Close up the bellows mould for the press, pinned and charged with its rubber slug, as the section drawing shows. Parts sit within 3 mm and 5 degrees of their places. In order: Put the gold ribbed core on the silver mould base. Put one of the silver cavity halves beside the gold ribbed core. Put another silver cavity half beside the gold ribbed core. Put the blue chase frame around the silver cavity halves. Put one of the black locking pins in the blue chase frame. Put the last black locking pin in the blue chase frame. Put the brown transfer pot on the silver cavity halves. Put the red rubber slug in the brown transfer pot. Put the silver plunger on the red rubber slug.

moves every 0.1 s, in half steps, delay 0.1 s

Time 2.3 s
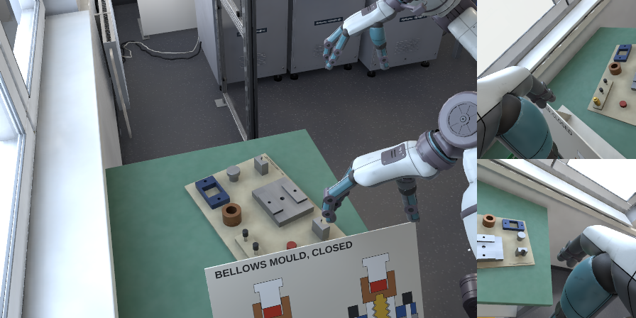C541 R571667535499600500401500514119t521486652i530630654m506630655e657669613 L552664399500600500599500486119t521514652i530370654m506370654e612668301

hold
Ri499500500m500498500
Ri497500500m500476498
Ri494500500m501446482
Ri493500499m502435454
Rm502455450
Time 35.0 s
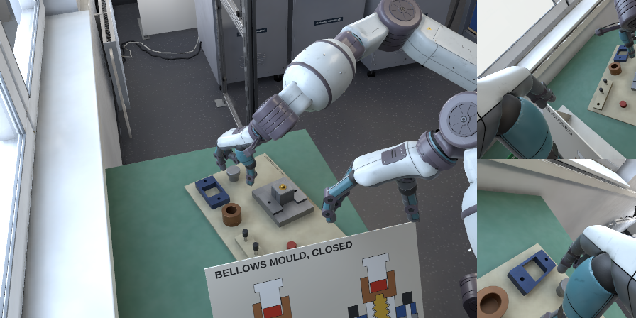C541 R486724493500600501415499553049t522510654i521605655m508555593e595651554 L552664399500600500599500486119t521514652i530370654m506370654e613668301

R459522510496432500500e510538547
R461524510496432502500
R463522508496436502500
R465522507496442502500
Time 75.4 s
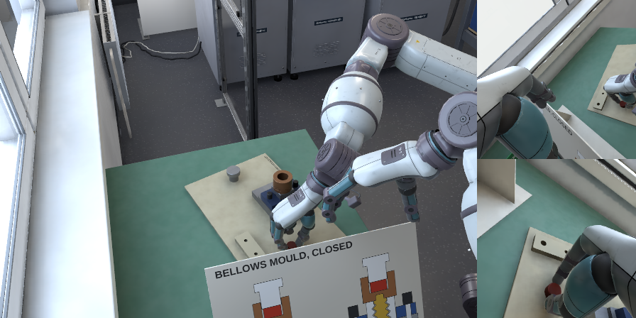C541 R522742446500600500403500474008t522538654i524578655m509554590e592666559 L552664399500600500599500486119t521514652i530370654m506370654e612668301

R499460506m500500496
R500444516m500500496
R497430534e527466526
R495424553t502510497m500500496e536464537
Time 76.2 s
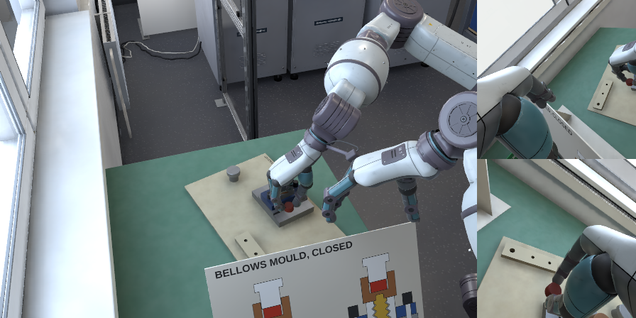C541 R521718461500600500403500474007t522539653i523578655m509555580e603656570 L552664399500600500599500486119t521514652i530370654m506370654e612668301

R491466579
R493478573e536502541
R495496559e529502531
R496506545
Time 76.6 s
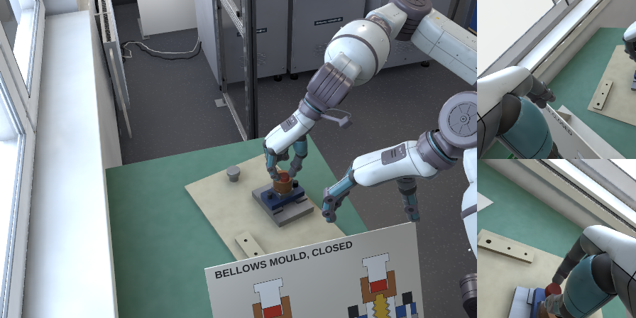C541 R519710479500600500403500474008t522539653i523578655m509556578e612656580 L552664399500600500599500486119t521514652i530370654m506370654e612668301

R496514526500498500500
R497514512
R498514504
R500508500
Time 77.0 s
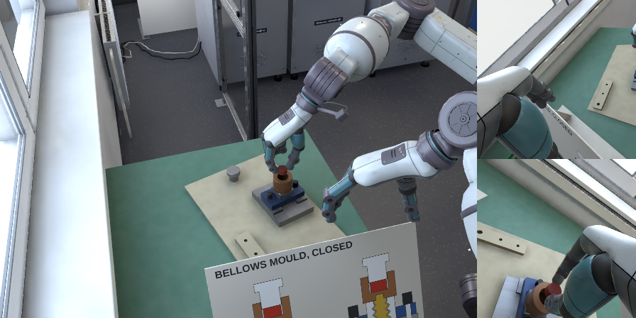C541 R518712485500600499404500473008t522539653i523578655m509556578e615658584 L552664399500600500599500486119t521514652i530370654m506370654e612668301

R500504500
hold
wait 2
R502502500
R502506500
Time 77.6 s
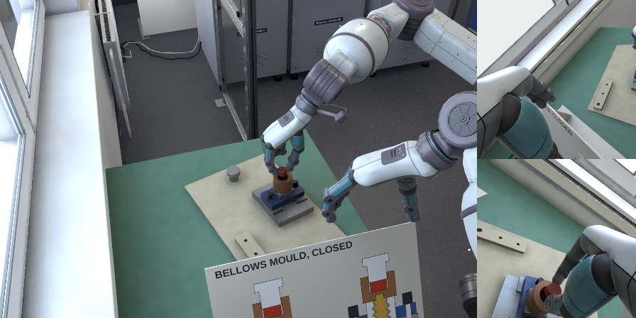C541 R518713486500600500404500473008t522539653i523578655m509556578e615659585 L552664399500600500599500486119t521514652i530370654m506370654e612668301

R502510500
R502510500
R502510500
R500508500
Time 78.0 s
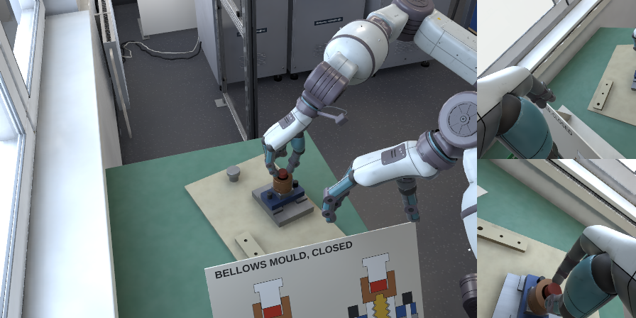C541 R519715486500600500404500473008t522539653i523578655m509556578e615660585 L552664399500600500599500486119t521514652i530370654m506370654e612668301

hold
R500500500
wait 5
R500498498t501508498i501493498
Rt500503499i500497499
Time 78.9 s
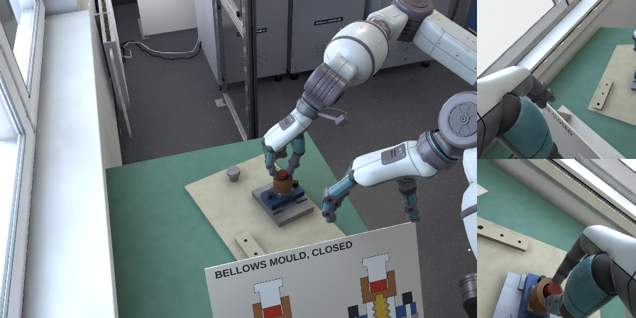C541 R519716486500600500404500473008t522538653i523578655m509556578e615660585 L552664399500600500599500486119t521514652i530370654m506370654e612668301

R500498500t500499500i500501500
hold
Rt500499500
Rt500499500i500501500
Rt500497500i499503500
Rt500493500i499507500m500499504
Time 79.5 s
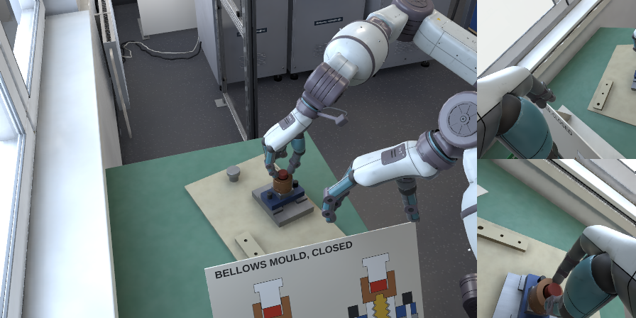C541 R519715485500600500404500473011t521536654i523580655m509556578e615660585 L552664399500600500599500486119t521514652i530370654m506370654e612668301

Rt500495500i499505500m500500507
Ri500502500m500500507
R500498500i500499500m500500508
R498490502t501497500i500502500m500501504
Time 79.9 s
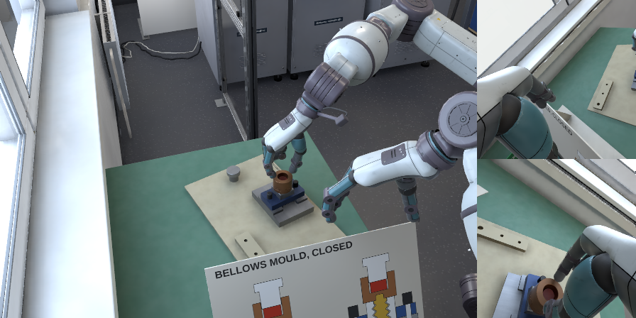C541 R519715485500600500404500473019t521531654i522586655m509555585e615660585 L552664399500600500599500486119t521514652i530370654m506370654e612668301

R491482507t500493500i499506500m500500503
R472480521t500491500i499509500m500500503
R451484537t500492500i499508500m500499504
R432498551500502500500m500500502
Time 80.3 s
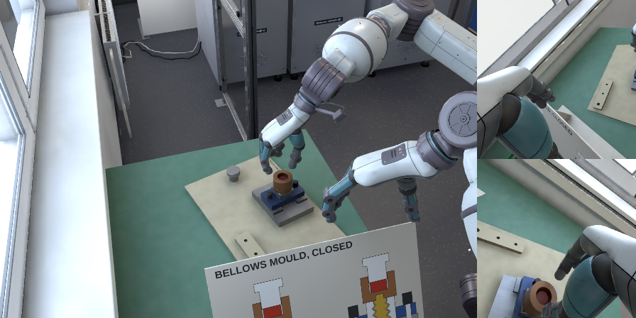C541 R516712487500600500404500473028t521525654i522591655m509555590e615660585 L552664399500600500599500486119t521514652i530370654m506370654e612668301

R421512560t500498500e487514493
R418526564
R421534562
R431542553
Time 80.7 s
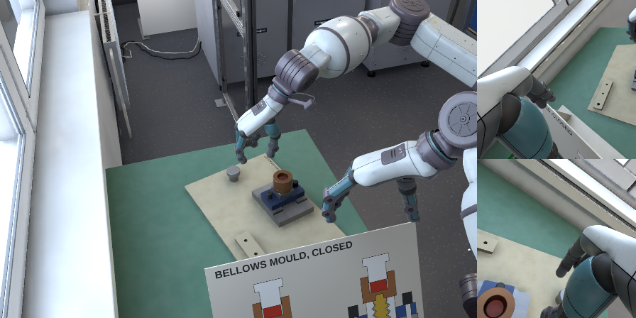C541 R500714500501600499403501474035t521520654i521596655m509555592e612663583 L552664399500600500599500486119t521514652i530370654m506370654e612668301

R442546544502502504500
R457546532
R472542523
R485534511e496510498
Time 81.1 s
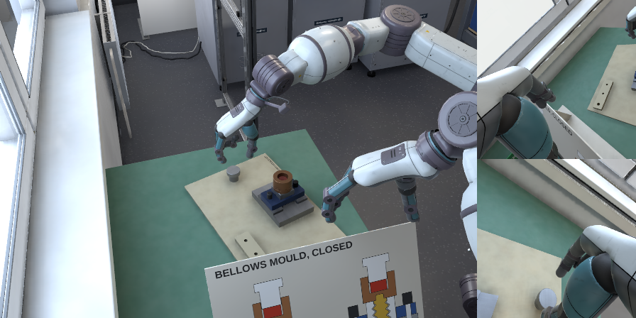C541 R487723510500600500403500475035t521520654i521596655m509555592e607670581 L552664399500600500599500486119t521514652i530370654m506370654e612668301

R494524505
R498514500
R500510500500500500500
R500504500
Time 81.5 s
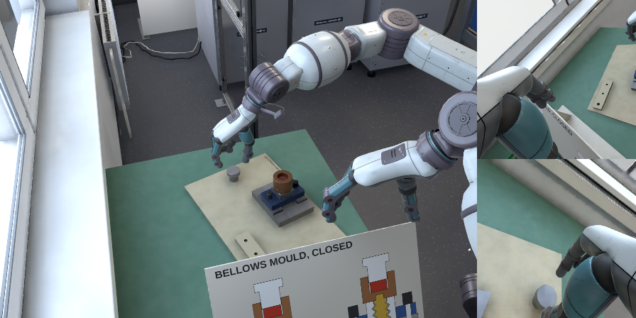C541 R485729512500600500403500475035t521520654i521596655m509555592e607672581 L552664399500600500599500486119t521514652i530370654m506370654e613668301

R500502500
hold
hold
R500508500
R500516500
